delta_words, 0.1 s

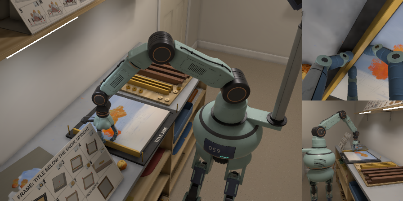R -209 1060 1142, -1 100 -6, 43 6 90, 29, tips 0 -7 145, 26 15 146, -27 15 146. Base. Camera 1110, 1 59 81, 100 -1 0

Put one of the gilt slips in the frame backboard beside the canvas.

R right 0 tipaway 4 tipright 2 close 15t500507496i498495499m503494498 B500500500
